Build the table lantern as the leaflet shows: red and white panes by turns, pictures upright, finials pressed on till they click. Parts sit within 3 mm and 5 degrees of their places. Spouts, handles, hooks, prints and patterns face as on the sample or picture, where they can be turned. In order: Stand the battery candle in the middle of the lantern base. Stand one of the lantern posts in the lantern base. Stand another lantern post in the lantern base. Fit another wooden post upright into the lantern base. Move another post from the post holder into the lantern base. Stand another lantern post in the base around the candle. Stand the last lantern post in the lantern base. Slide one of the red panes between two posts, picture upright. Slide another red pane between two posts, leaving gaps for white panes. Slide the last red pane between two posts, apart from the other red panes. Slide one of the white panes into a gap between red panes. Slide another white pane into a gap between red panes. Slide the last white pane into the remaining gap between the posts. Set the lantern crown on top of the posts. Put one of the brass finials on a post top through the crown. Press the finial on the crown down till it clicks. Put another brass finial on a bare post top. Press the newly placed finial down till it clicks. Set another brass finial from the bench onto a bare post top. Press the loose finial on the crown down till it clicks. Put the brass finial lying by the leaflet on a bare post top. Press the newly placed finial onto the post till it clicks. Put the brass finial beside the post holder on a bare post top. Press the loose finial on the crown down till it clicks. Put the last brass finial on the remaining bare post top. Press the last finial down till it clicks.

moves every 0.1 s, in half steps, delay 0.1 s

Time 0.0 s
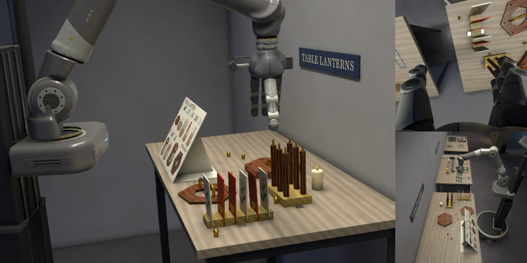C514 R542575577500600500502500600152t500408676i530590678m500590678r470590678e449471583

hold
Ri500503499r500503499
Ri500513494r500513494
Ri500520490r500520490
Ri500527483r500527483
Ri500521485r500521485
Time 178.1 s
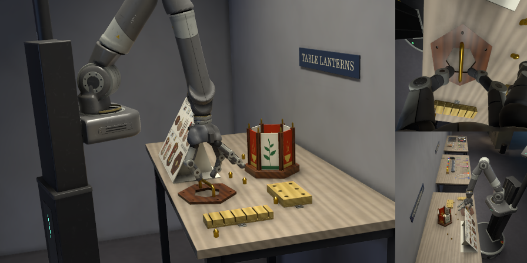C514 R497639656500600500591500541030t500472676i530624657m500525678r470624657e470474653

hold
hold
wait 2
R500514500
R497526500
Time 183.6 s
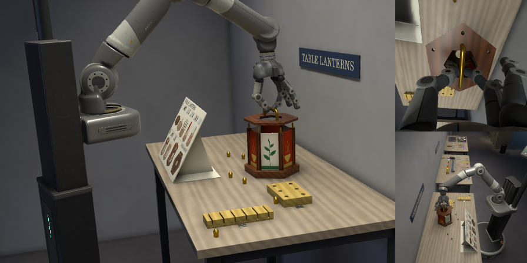C514 R561595710503600501595497531005t500486676i530595677m500514678r470594677e479482670

hold
R499496498
hold
hold
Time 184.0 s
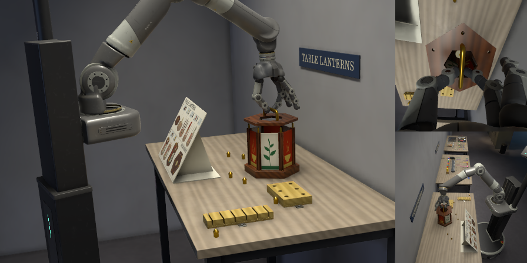C514 R561595710503600501595497531005t500486676i530595677m500514678r470594677e479482670

R499496498
hold
hold
hold
hold
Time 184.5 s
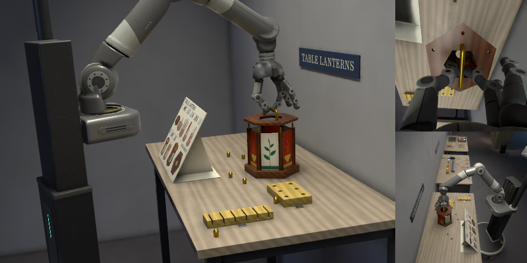C514 R561595709503600501595497531005t500486676i530595677m500514678r470594677e479482670

hold
hold
R498504501
R498510501499502498500
R499512498
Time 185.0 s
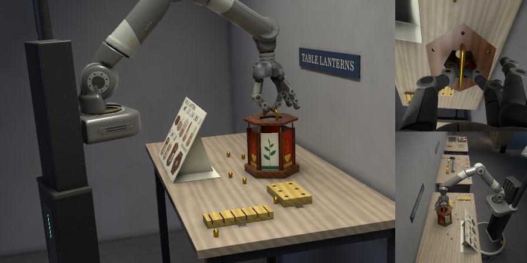C514 R561596710503600501595497530005t500486676i530595677m500514678r470594677e479482670

R499510498
R499510498
R500510500
R498512501e506506492
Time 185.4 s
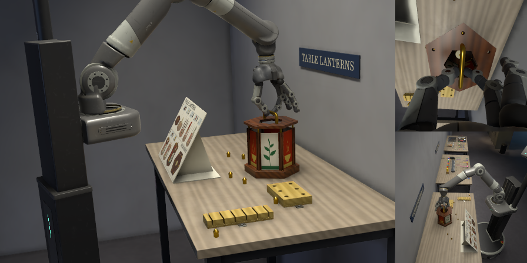C514 R561599709504600501595496530005t500486676i530595677m500514678r470594677e480483670

R497514500e506506492
R497514497e506504498
R499510498e503502500
R500504500
